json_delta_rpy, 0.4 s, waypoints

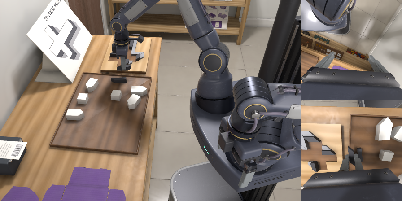R 375 -483 82, 0 1 -100, 24 97 1, 16. L 230 279 296, 0 0 -100, 0 100 0, 110. Base. Camera 534 646 930, -18 -70 -69, -97 26 -1

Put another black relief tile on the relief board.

{"right": {"position": {"x": -62.4, "y": -122.3, "z": -1.3}, "rotation": {"roll": -0.6, "pitch": 0.2, "yaw": -5.1}, "grip": 0.08}, "left": {"position": {"x": -0.2, "y": -0.4, "z": 0.1}}, "base": {"forward": 0.1, "left": -0.3, "turn_left": 0.0}}
